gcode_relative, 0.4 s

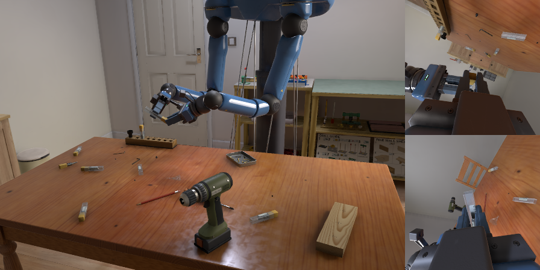R 617 -152 986, 85 48 -24, 11 -60 -79, 16. L 586 -96 955, 30 -84 -45, 87 43 -22, 16. Base. Camera 1563 930 1367, -72 -62 -32, -64 76 -3

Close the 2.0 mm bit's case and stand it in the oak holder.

T1 G91 G1 X-0.1 Y3.3 Z-1.7 A2.7 B0.3 C-2.3 S0.0
T2 G91 G1 X0.5 Y-1.6 Z1.9 A-0.2 B-0.1 C0.0 S0.0
